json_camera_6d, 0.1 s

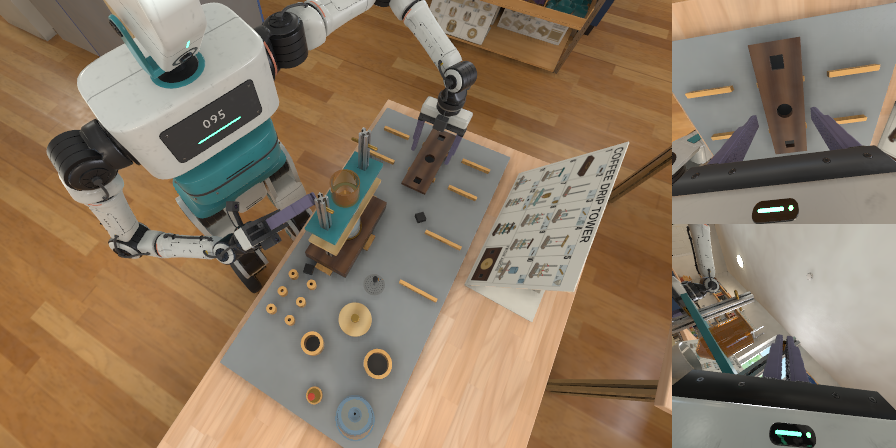R -56 -48 719, 78 -42 -47, -38 28 -88, 7. L 292 -220 1064, -4 53 84, 87 44 -24, 98. Base. Camera 970, -5 -40 -91
{"right": {"position": [-0.056, -0.048, 0.719], "rotation": [-0.502, -0.863, -0.061, -0.380, 0.283, -0.881], "gripper": 0.007}, "left": {"position": [0.292, -0.220, 1.064], "rotation": [0.500, -0.721, 0.480, 0.865, 0.441, -0.238], "gripper": 0.098}, "base": [0.000, 0.000, 0.000]}

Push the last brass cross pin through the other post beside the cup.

{"right": {"position": [-0.051, -0.046, 0.717], "rotation": [-0.501, -0.863, -0.061, -0.380, 0.283, -0.881], "gripper": 0.000}, "left": {"position": [0.292, -0.219, 1.064], "rotation": [0.501, -0.720, 0.479, 0.865, 0.441, -0.241], "gripper": 0.098}, "base": [0.000, 0.000, 0.000]}
